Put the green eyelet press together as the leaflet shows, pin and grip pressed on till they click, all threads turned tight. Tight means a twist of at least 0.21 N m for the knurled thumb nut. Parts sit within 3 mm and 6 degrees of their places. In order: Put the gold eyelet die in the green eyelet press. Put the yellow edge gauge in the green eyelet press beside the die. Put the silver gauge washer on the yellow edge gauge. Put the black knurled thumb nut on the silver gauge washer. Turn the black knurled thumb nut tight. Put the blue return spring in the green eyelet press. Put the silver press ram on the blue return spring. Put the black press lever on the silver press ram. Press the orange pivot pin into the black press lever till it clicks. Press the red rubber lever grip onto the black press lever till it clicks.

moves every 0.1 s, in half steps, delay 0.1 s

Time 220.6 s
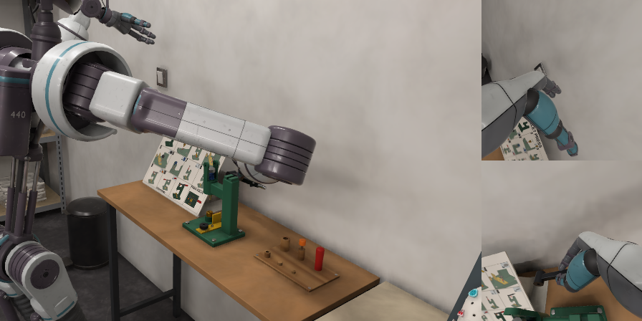C520 R513663661456565561588518544000t521544652i524572654m509556579e530590508 L411553768596527490503455411119t521514652i530370654m506370654e305618706

R458408472489496512500e498452473
R454414468489496512500e495460470
R448428460488496510500e494468471
R448452460489498509500e494478474
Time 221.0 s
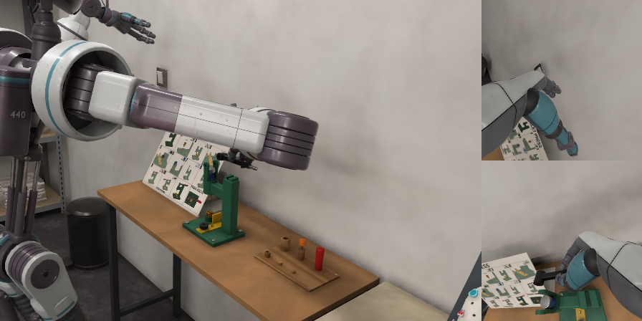C520 R504644655450566556586529543000t521544652i524573654m509556579e530580502 L411553768596527490503455411119t521514652i530370654m506370654e305618706

R455478465492498506500e493486480
R472510479
R491524492
R500522500500498503500
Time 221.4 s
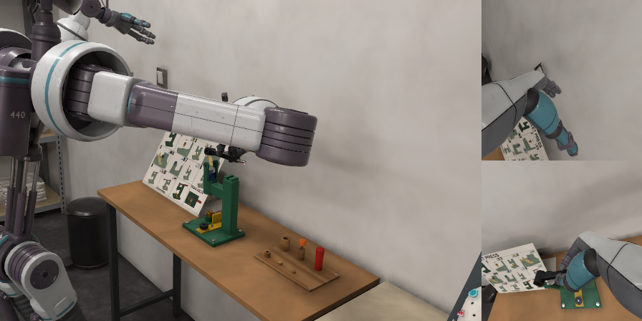C520 R495639647447566552584535542000t521544652i524573654m509556579e529577498 L411552768596527490503455411119t521514652i530370654m506370654e305618706

hold
hold
hold
hold
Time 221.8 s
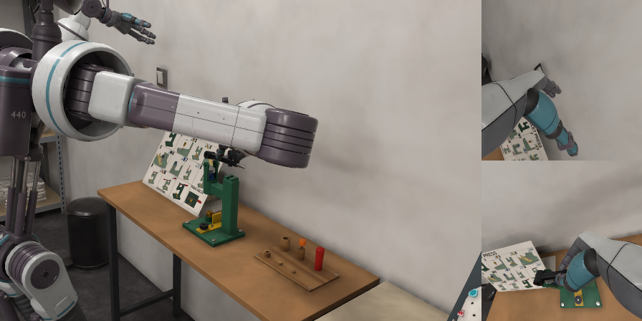C520 R495642647445566552583536542000t521544652i524573654m509556579e529578498 L411553768596527490504455411119t521514652i530370654m506370654e305618706

hold
hold
R505500496503506503500
R508500494507510505500
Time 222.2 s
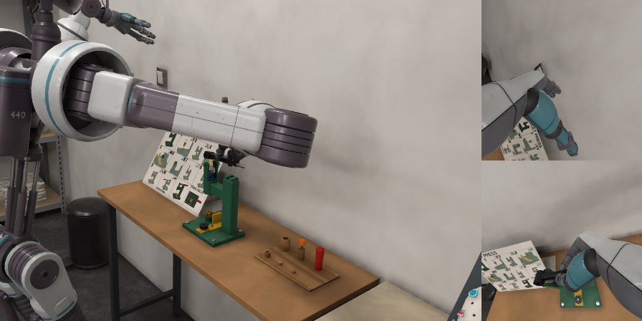C520 R495642647445566552583536542000t521544652i524573654m509556579e529578498 L411553768596527490504455411119t521514652i530370654m506370654e305618706

R506504495505508503500
R503508497
R500512500
R500512500
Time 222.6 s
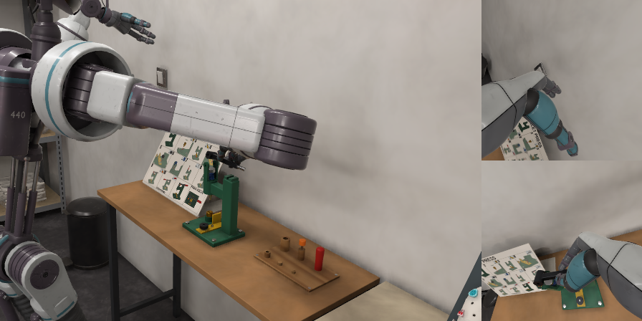C520 R496643647447563556585536539000t521544652i524573654m509556579e528578496 L411553768596527490504455411119t521514652i530370654m506370654e305618706

R501508502
hold
R501498502502500499500
R504498502505500496500
